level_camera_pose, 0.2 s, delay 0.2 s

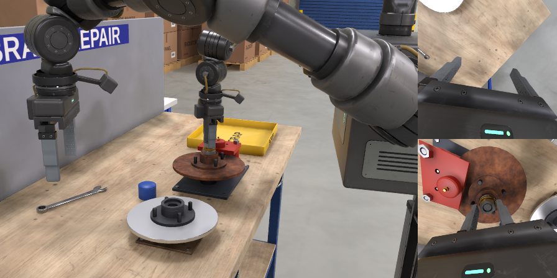R 12 404 1220, 0 100 0, 29 0 -96, 40. L -247 273 699, 0 100 0, 7 0 -100, 110. Base. Camera 544, 1 31 95, 100 -3 0
R503601555500600500529500404040 L438568425500600500507500400110 B500500500

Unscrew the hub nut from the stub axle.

R503601555500600500529500404000
